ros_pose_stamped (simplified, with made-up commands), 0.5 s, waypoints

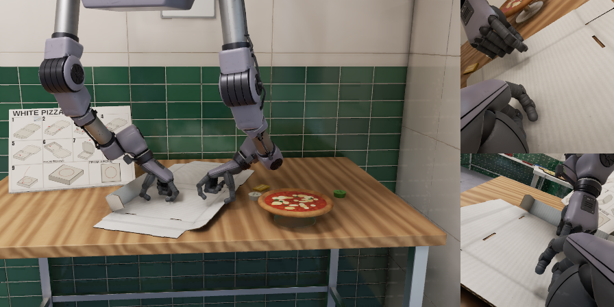R 147 -148 23, -28 8 -96, -15 98 12, 36, tips 15 11 112, 24 79 112, 5 44 74, -11 40 66, -27 37 59. L 138 43 0, -4 10 -99, -32 94 11, 32, tips 14 -12 111, 24 -76 107, 5 -44 74, -11 -40 67, -27 -37 60. Base. Camera -1080 -637 506, 91 33 -24, 34 -94 0
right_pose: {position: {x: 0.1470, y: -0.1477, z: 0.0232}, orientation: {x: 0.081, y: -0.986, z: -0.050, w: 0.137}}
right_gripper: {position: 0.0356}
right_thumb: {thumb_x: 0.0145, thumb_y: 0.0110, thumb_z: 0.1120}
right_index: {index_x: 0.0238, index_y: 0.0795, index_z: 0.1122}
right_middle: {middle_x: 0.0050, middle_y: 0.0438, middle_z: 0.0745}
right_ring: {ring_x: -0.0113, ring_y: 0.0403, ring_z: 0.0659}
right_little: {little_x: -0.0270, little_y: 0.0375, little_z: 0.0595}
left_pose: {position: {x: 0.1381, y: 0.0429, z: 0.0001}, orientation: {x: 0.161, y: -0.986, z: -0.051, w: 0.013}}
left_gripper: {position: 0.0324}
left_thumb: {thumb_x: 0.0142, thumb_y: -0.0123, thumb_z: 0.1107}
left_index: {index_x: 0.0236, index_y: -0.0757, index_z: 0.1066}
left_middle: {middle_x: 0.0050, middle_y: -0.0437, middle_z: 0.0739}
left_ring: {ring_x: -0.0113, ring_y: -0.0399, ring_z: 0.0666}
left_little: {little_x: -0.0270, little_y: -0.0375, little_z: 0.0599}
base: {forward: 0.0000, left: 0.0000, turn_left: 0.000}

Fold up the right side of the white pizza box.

right_pose: {position: {x: 0.1446, y: -0.1305, z: 0.0324}, orientation: {x: 0.080, y: -0.985, z: -0.064, w: 0.136}}
right_gripper: {position: 0.0150}
right_thumb: {thumb_x: 0.0128, thumb_y: 0.0240, thumb_z: 0.1051}
right_index: {index_x: 0.0235, index_y: 0.0791, index_z: 0.1127}
right_middle: {middle_x: 0.0050, middle_y: 0.0440, middle_z: 0.0746}
right_ring: {ring_x: -0.0113, ring_y: 0.0402, ring_z: 0.0656}
left_pose: {position: {x: 0.1314, y: 0.0461, z: -0.0142}, orientation: {x: 0.162, y: -0.984, z: -0.068, w: 0.014}}
left_gripper: {position: 0.0445}
left_thumb: {thumb_x: 0.0171, thumb_y: -0.0126, thumb_z: 0.1125}
left_index: {index_x: 0.0266, index_y: -0.1028, index_z: 0.1126}
left_middle: {middle_x: 0.0050, middle_y: -0.0437, middle_z: 0.0740}
left_ring: {ring_x: -0.0114, ring_y: -0.0401, ring_z: 0.0662}
left_little: {little_x: -0.0271, little_y: -0.0376, little_z: 0.0600}
base: {forward: 0.0000, left: 0.0001, turn_left: 0.000}
